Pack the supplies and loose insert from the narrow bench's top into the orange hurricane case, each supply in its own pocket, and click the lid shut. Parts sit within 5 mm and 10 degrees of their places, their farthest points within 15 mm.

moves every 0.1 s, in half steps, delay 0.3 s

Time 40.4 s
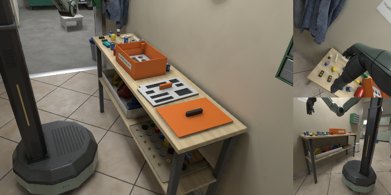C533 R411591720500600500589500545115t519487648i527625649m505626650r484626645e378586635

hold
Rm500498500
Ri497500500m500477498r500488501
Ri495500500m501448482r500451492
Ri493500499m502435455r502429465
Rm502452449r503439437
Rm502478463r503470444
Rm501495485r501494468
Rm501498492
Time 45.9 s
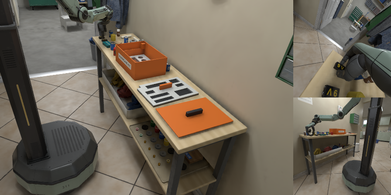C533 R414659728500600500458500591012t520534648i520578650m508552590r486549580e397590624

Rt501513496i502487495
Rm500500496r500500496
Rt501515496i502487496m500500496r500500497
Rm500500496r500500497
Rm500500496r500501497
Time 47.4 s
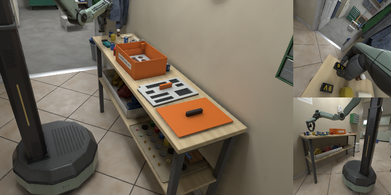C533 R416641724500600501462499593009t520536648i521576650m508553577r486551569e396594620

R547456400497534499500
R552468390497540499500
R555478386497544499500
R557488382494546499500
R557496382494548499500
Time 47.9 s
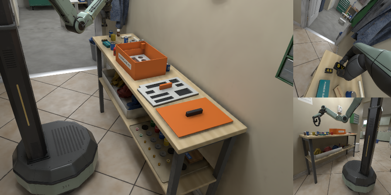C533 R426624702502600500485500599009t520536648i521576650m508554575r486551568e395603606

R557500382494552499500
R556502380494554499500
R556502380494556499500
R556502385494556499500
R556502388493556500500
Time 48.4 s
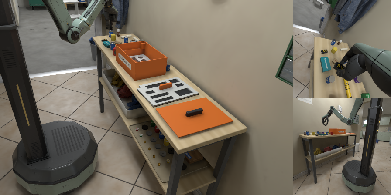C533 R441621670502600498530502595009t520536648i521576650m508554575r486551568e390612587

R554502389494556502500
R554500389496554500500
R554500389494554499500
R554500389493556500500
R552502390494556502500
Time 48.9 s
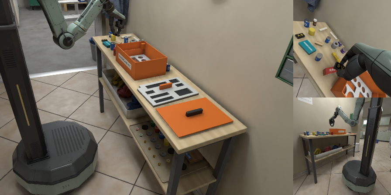C533 R456621638499600494574505567009t520536648i521576650m508554575r486551568e385615574

R555502390494556502500
R556500388494556502500
R555500386496556500500t502514496
R556500385496556500500
R557500382497556502500
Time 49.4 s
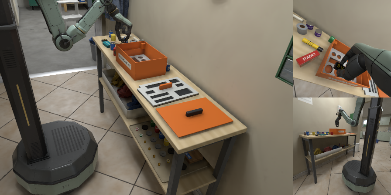C533 R470621607494600493598508520009t520536648i521576650m508554575r486551568e385616570

R559500381497556502500
R559502381495554503500
R558502379495552503500
R558506379497550502500
R556512380498546501500
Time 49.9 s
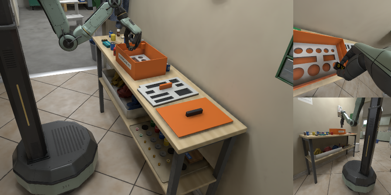C533 R484621575488599497594510468009t520536648i521576650m508554575r486551568e395614567

R556522380498544501500
R555532383497542502500
R552548390496536500500
R549566399497530499500
R538584418499524498500
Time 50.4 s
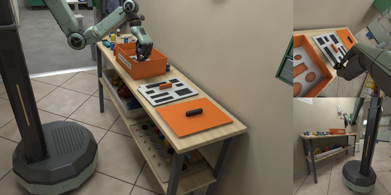C533 R499624543484599503570513429009t520536648i521576650m508554575r486551568e411608560

R526596440499518498500
R515588464
R506570484498504497500
R501544497
R500516500
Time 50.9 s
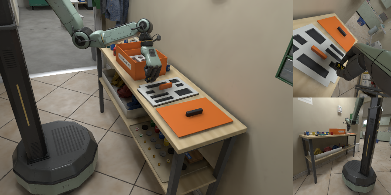C533 R511644518483598507548514413009t520536648i521576650m508554575r486551568e419604552

hold
hold
hold
R500502500
R502506499t503514497i501487497
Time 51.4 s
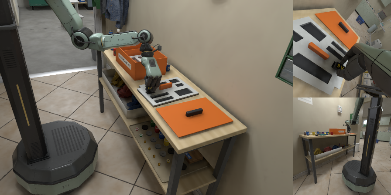C533 R512654516485599506547513413009t520536648i521576650m508554575r486551568e418604552

R501510497
R503508498
R506506498
R509502496
R508500497498500497500
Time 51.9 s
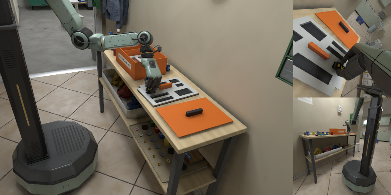C533 R512655516485599506547513413009t522537649i521577650m508553575r486551568e418604552

R500500500495500489500
R492504503494500483500t501513496i502486496m500501500
R491504504493500478500
R493504504492500481500
R495504503496500491500
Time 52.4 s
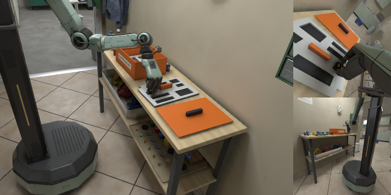C533 R513656515490599504547508412009t522537649i521577650m508553575r486551568e418605552

R497506502
hold
Rt499511497
hold
hold
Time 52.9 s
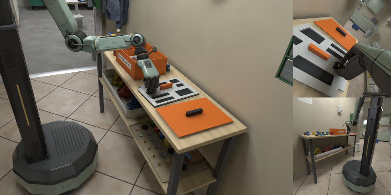C533 R513656516501600500548499412009t522538648i520577650m508554575r486551568e409609554

R498494501
R498484501498500501500
R501486502488500508500
R501494502477500515500
R502498503472500516500
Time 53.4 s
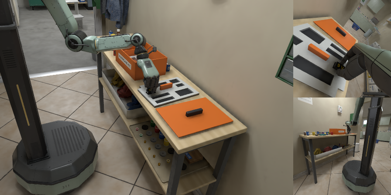C533 R512655516501600500548499412009t521537648i520577650m508554575r486551568e409609554

R502500503474500515500
R501500502484500508500
hold
hold
hold
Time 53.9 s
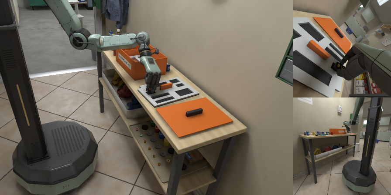C533 R512654515488597479549487414009t520537648i521577650m508554575r486551568e414607557

hold
R499498498506496494500
R496498498510496486500
R496498498509496485500
R498498497506496487500
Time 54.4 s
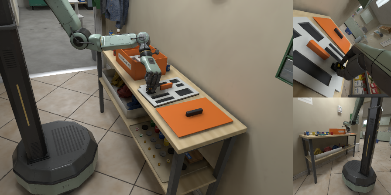C533 R512654515489597479549487414009t520537648i521577650m508554575r486551568e414607558

R499498498505498492500
hold
hold
hold
R500500500
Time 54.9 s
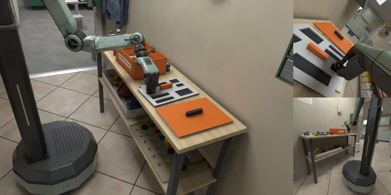C533 R512654515500599485550487415009t520537648i521577650m508554575r486551568e408610557

R501504502
R501508502
R500510500
R500508504
R501502509
R502500511502500499500
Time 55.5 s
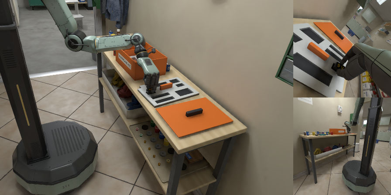C533 R512655515500599485550487415009t520537648i521577650m508554575r486551568e408610557

R502502503509500499500
R500504496518500498500
R499502491521500496500
R496504491521500496500
R498504494
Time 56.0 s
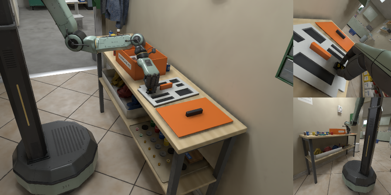C533 R513656517501599490550491414009t520537648i521577650m508554575r486551568e408609557

R500504496504500500500
hold
hold
R499500498t500509497i502489497
R499498498t500503499i501496499
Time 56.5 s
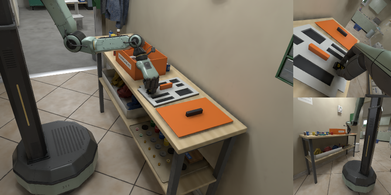C533 R512657515503600502550500413009t520537648i521577650m508554575r486551568e407610554

R500498500t500499500i500501500
hold
Ri499501500
Rt500499500
Rt500497500i499503500
Rt500495500i499505499m500498503r500499503
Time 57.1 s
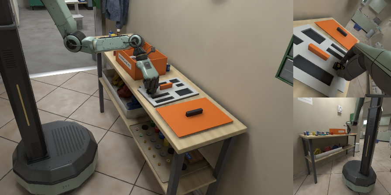C533 R512657515503600502550500413012t520535649i521578651m508554575r486551568e407610554

Ri500504499m500500505r500498507
Ri500501500m500498509r500497508
Rm500498509r500498508
R498494501m500498506
R496462505m500499504r500500503
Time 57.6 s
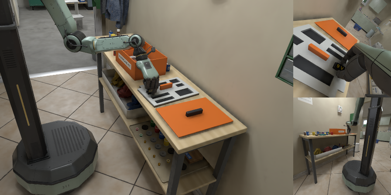C533 R512657515503600502550500413018t520531649i520583650m508553578r486550571e408609554

R494428513t500499500i500501499m500501503r500500502
R486412530500496500500t499495500i499505499
R477410546500494500500t499494500i499506500
R468420564502492499500t500495500m499501501
R463434579502490499500
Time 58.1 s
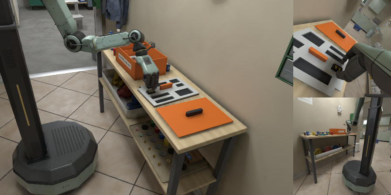C533 R512649517503600502550500413017t520530649i520582650m508551587r486548579e408609554

R458452587503488498500
R456464593503488498500
R453474597503486498500
R452482598505484497500
R450490599506482498500
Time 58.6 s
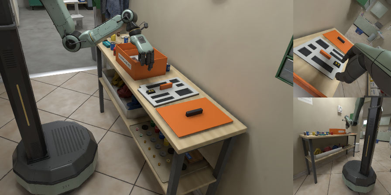C533 R503629535506600503557499418027t520524649i519588650m508553589r486548580e403612559

R451494601506482498500
R452498598506482498500
R452500598505482497500
R453502600505480497500
R451502601508480497500
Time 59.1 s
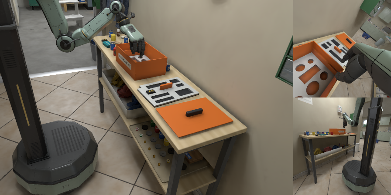C533 R490624562509599507568499427027t520524649i519588650m508553589r486548580e391615565

R450502599508480497500
R452502598508480497500
R453502600508480497500
R453500600506480498500
R451500601507480500500
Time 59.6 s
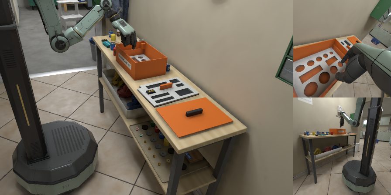C533 R478624590511598513580499440027t520524649i519588650m508553589r486548580e380617567

R450502599509482499500
R452504598508482497500
R453506600506482498500
R453510600507484500500
R453514600507484500500
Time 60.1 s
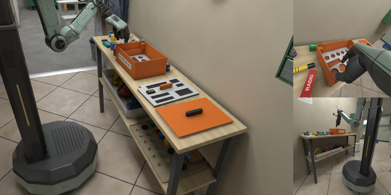C533 R465624618511597520589499455027t520524649i519588650m508553589r486548580e376617568

R453520597507484500500
R454528594506486501500
R456542590504488500500
R462554582504490500500
R474560555504492500500
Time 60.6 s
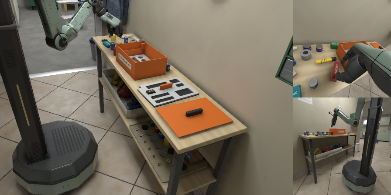C533 R452627645509596527595500469027t520524649i519588650m508553589r486548580e376617573

R485556529
R492536510
hold
hold
hold
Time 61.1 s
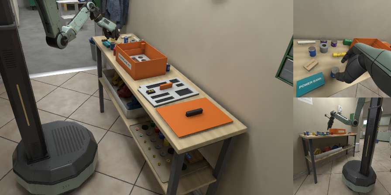C533 R444641663508595530597499476027t520524649i519588650m508553589r486548580e375616576

hold
R503522505
R507542510501498502500t500502500i500497500
R505544511t500505499i500495499r500500499
R502534511500500500500t500502500i500498500r500501500
R502518506
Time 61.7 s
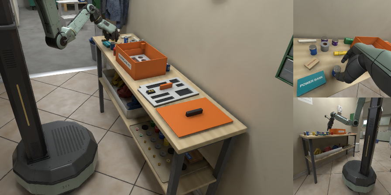C533 R444644664508595530597500477027t520524649i519588650m508553589r486548580e375616575

Rr500500501
hold
Ri500497500
Rt500504500i501494500
Ri501494500
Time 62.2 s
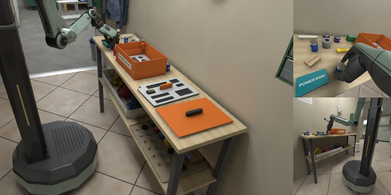C533 R445651666507595530597500477024t520526648i520587650m508552589r486548580e375616575

Rt500504500i501494500
Rt500504500i500495500
hold
Rt500505499i500493498m500500499r500500499
Rt501512497i502486496m501500496r500500496
Rt502518495i503481494
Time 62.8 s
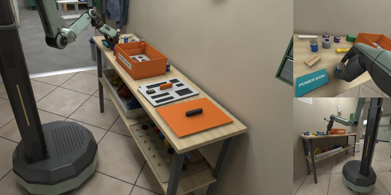C533 R445651666507595530597500477017t520530649i521580651m507552589r486548580e375616575

Rm500500496r500500496
Rt501519495i502481494m500500496r500500497
Rm500500496r500500497
Ri503481494m500500496r500500497
R502494499m500500496r500501497
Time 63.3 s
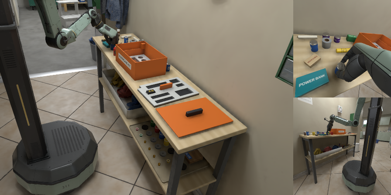C533 R445652666507595530597500477014t520532648i521578650m508553585r486548576e375616575

R509470492
R521442484m500500497r500501497
R538430471500502500500
R554430458m500501497r500501497
R564436451500502500500
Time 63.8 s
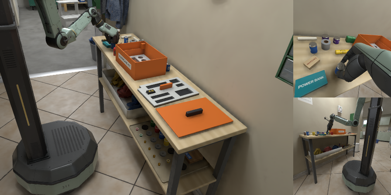C533 R446647665507595530597500477014t519532648i521578650m508553579r486549571e375616575

R570444450500504500500
R571448447t503519495r500502499
R571452444499504498500
R574452445499504498500
R574454445500504500500
